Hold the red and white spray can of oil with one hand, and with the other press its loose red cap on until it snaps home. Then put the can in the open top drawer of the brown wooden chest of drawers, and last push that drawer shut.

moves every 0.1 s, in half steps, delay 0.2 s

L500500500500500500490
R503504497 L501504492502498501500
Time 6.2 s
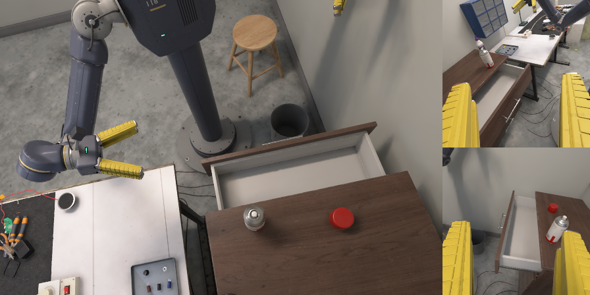C567 R429669319592532522525496403110e345720347 L552654420435534432431511571110e583704510

R510510495500502500500 L504512478503496499500
R519518488501506498500 L506526453505492498500
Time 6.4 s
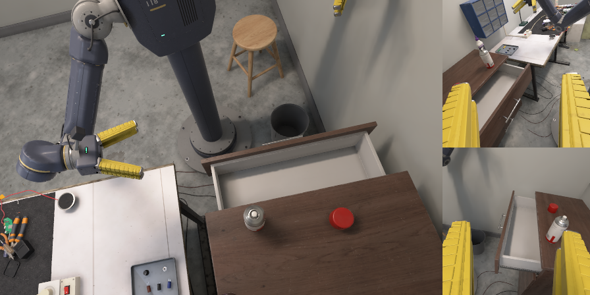C567 R429669319592532522525496403110e345720347 L552654419435534432430510571110e583704510

R529528483501510498500 L512538430507488498500
R537536479501512498500 L514546414510484497500
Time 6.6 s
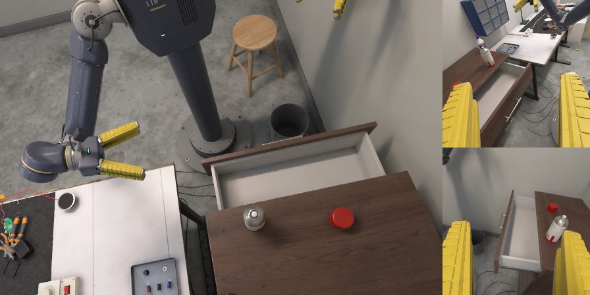C567 R430670319592532521524496403110e345721347 L552656416437535431430510570103e584703510

R540538476501512498500 L515550405511482498500
R540538476501514498500 L516550402511482498500
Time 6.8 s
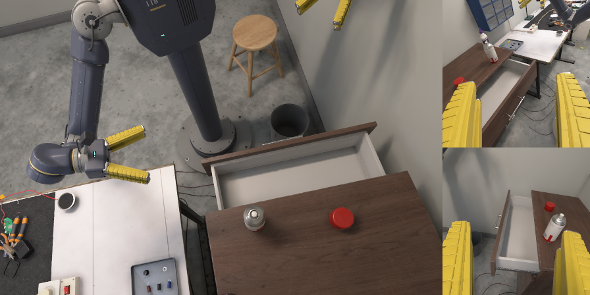C567 R433673317593531518520496402110e347723348 L553660408440538430427508567100e585702509

R541538474501514498500e534532518 L517552400511482498500e523482453
R540538476501514498500e538532520 L516552402510482497500e521492442
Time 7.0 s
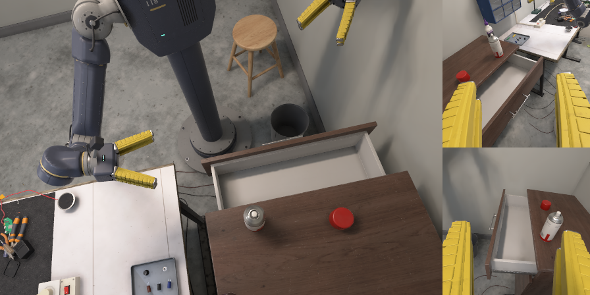C567 R439678313594530513514496401110e351727350 L555667395445543428422505562100e589697504

R541540474501514498500 L516552402510480497500e517500434
R540540476501514498500 L515552404512480496500e513506426
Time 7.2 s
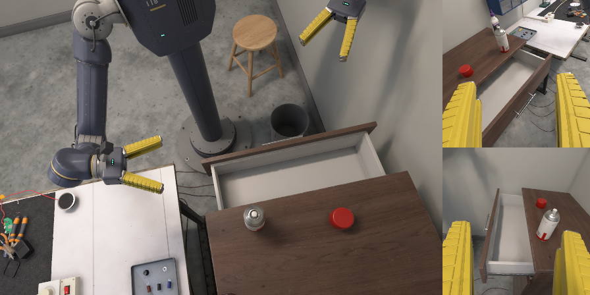C567 R442681311595530510511497401110e353729351 L556671388449545427419504559100e591696502

R541538474501512498500 L516552402512480496500
R541540474501512498500 L517552400510482497500
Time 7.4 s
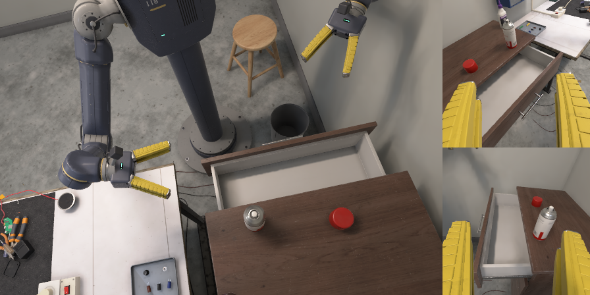C567 R448687308596529504505497400110e359733354 L558678375455550426415502552100e593696490

R538540475501514498500 L516552402510482497500
R540538476501514498500 L516554402512482496500
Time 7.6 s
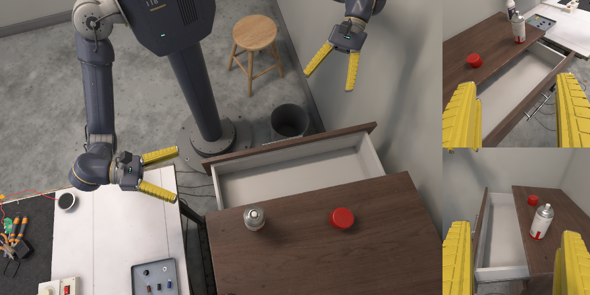C567 R451690306596528501502497400110e360735355 L559682367459553425413501548100e593697486

R540538476501514498500 L516552402512480496500
R540540476499514497500e544526526 L516552402512480496500e482520407
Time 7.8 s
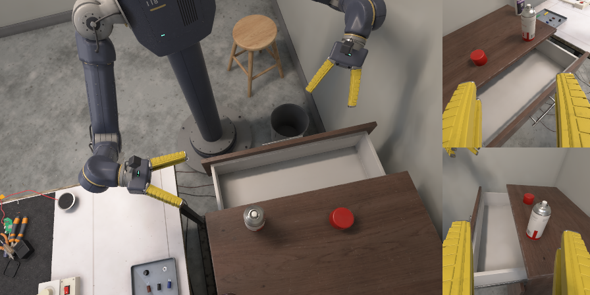C567 R455694304596527497497498400110e363737357 L561688357464556425410500543100e593699477

R540540476499514497500 L515552404510482495500
R541540474501514496500 L515554399511482498500
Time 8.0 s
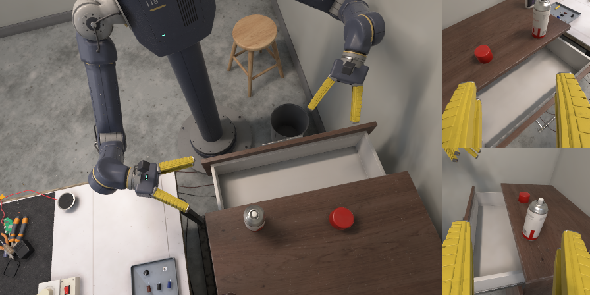C567 R460699300596526491492498400110e370741360 L563695344471560426407499536100e591701462

R540538476501514498500 L514552401511480498500
R538538475501514498500 L514550401512480496500
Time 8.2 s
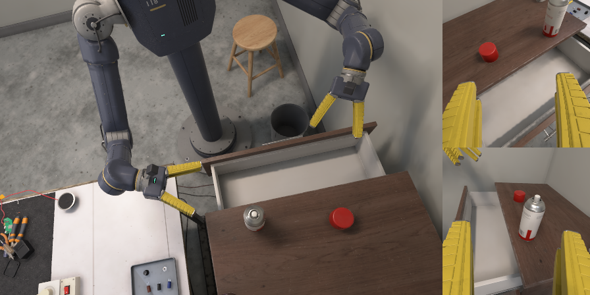C567 R464702298596526488488498401110e372742362 L564699336474563427405499532100e590702457

R538538475501514498500 L516552402510482495500
R540540476501514498500 L516552402510482495500
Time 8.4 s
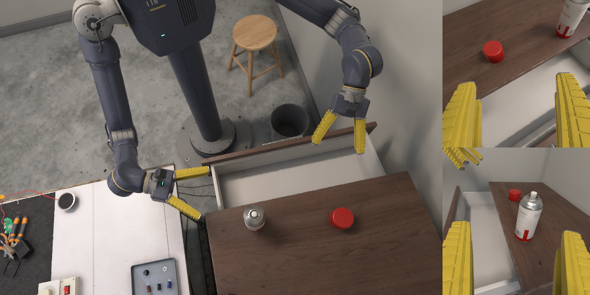C567 R469707295595525482482498402110e378745365 L566706323481567428403498524100e586703443

R542538477501512498500e551516524 L513552403512482496500
R540538476501512498500 L513550403512482496500
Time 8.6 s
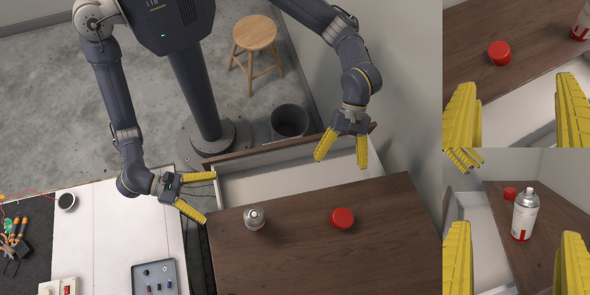C567 R473711292595524478478499403110e383746367 L568711313486570430402498518100e583703434

R536536477501514498500 L514550407510482497500e462480414
R530530481501512498500 L512540426508484496500e473472433
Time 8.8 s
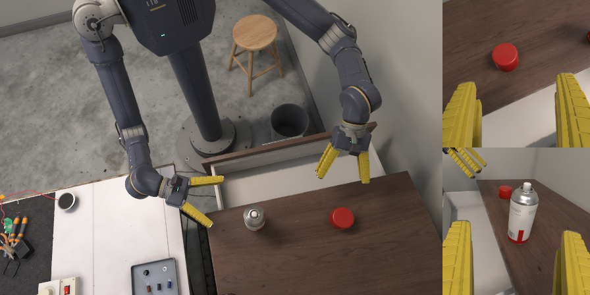C567 R478715290594523474474499403110e388748369 L569717303491574433401499513100e578701424

R522522487 L508526448505488498500e485470452
R511510493500504500500 L504514470e492480474
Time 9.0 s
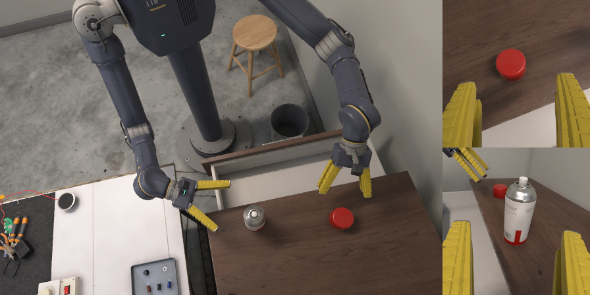C567 R481719288593523470470500405110e392749372 L570722294495576435400499507100e575698416

R503504497 L502506488501498498500
hold
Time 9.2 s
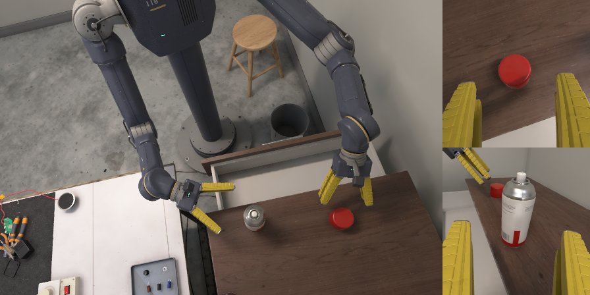C567 R483720287592522469468500405110e394749372 L571723291497577436400500505100e574696413

hold
R502500501 L501502498
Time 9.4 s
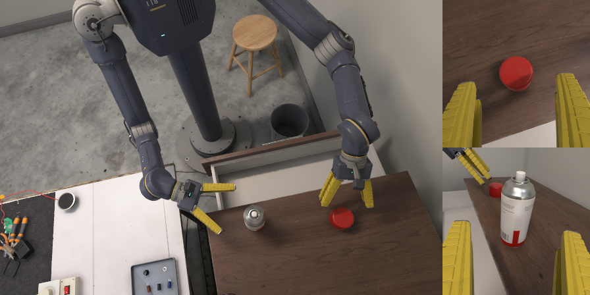C567 R483720287592523469468500405110e394749372 L571723291497577436400500505100e574696413

R511502498 L500508494
R524506492 L498516487
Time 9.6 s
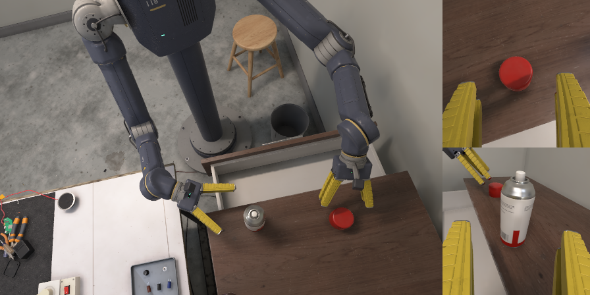C567 R483720287592523469468500405110e394749372 L571723291497577436400500504100e574696413

R543510486 L500530477
R559514483 L501542468
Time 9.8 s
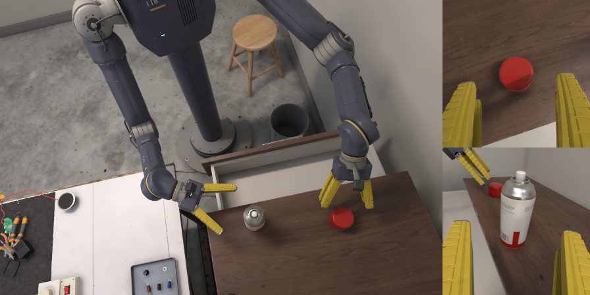C567 R485721286592523469468500405110e396749372 L571725289497577436400500504100e573696412

R566516481 L499544466
R564516480e555486494 L499540468
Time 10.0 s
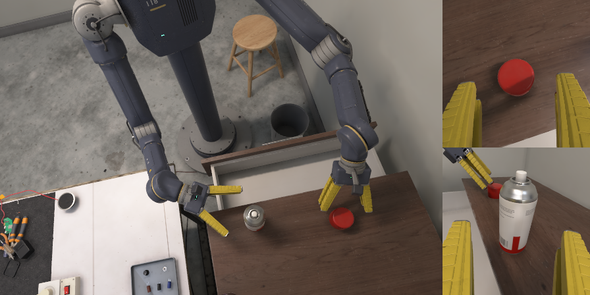C567 R491722284592523469468500405110e400747370 L571729286497577436400500505100e570697409

R553514483 L499532472
R543510488 L501526479
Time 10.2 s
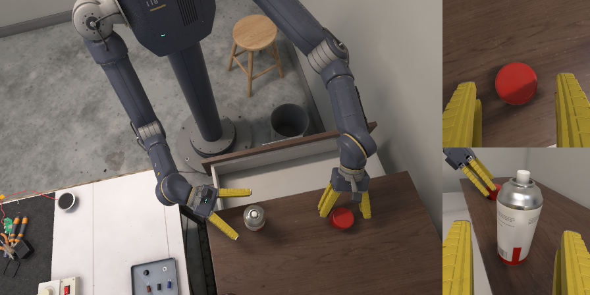C567 R498724282592522469468500405110e406746369 L571734282497577436400500505100e567698406

R527506490 L498516487
R517504495 L499510491
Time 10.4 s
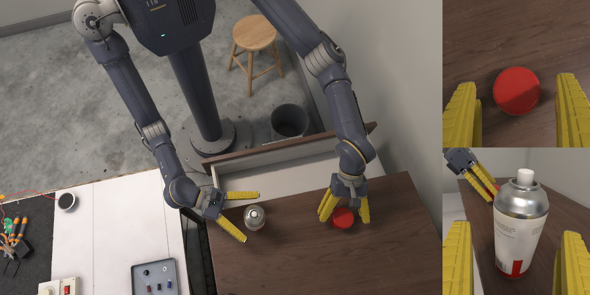C567 R503725280592522469468500405110e410745369 L571737280497577436400500505100e565698404

hold
hold
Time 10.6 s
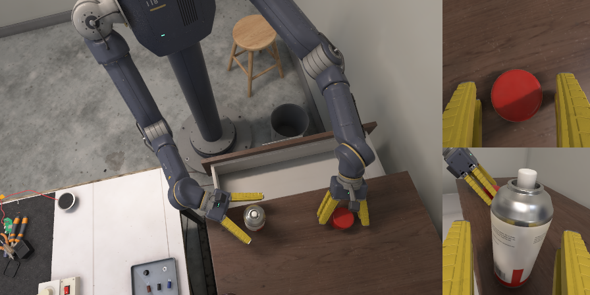C567 R505726280592523469468500405110e411744368 L571738279497577436400500505100e564698403

hold
hold
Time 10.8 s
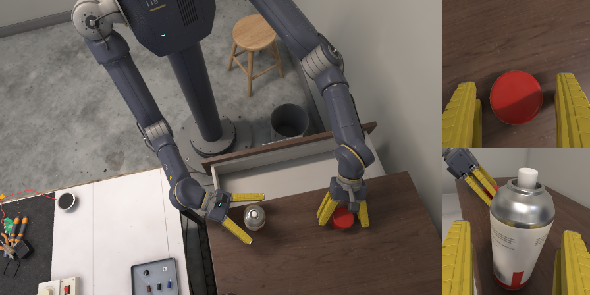C567 R505726280592523469468500405110e411744368 L570738279497577436400500504100e563698402

R500500500500500500460 L500500500500500500460
R500500500500500500460 L500500500500500500460
R500500500500500500460 L500500500500500500460
hold
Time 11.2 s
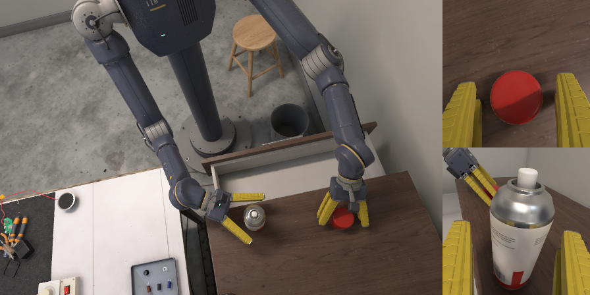C567 R505726280592523469468500405110e411744368 L570738279497577436400500504100e563698402

L500500500500500500460
R500500500500500500460 L500500500500500500460
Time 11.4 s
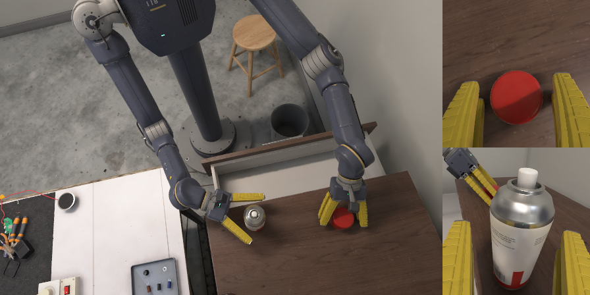C567 R505726280592523469468500405102e411744368 L570738279497577436400500504082e563698402

R500500500500500500460 L500500500500500500460
R500500500500500500460 L500500500500500500490
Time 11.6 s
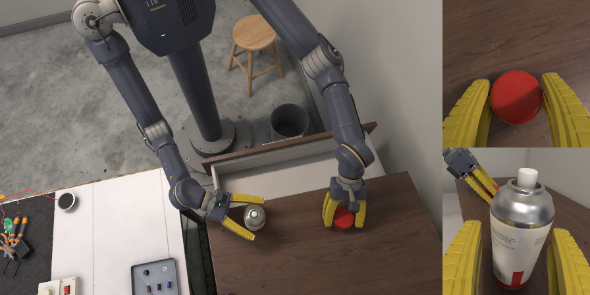C567 R505726280592523469468500405077e411744368 L570738279497577436400500504063e563698402

R500500500500500500460 L500502500500500500490
R500500500500500500460 L500502500500500500490
